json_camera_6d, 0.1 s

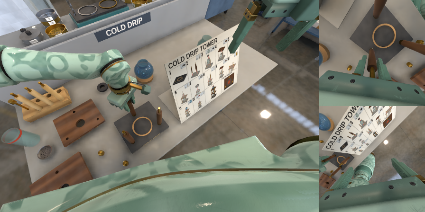R 234 -143 292, 0 46 89, 100 -6 3, 110. L -122 -4 511, 1 47 88, -44 80 -42, 31. Base. Camera 1293, 0 -46 -89
{"right": {"position": [0.234, -0.143, 0.292], "rotation": [-0.065, -0.886, 0.459, 0.998, -0.056, 0.033], "gripper": 0.110}, "left": {"position": [-0.122, -0.004, 0.511], "rotation": [0.900, 0.382, -0.210, -0.436, 0.795, -0.422], "gripper": 0.031}, "base": [0.000, 0.000, 0.000]}

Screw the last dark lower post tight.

{"right": {"position": [0.235, -0.143, 0.292], "rotation": [-0.065, -0.886, 0.459, 0.998, -0.057, 0.032], "gripper": 0.110}, "left": {"position": [-0.122, -0.003, 0.511], "rotation": [1.000, -0.030, 0.006, 0.029, 0.887, -0.461], "gripper": 0.012}, "base": [0.000, 0.000, 0.000]}
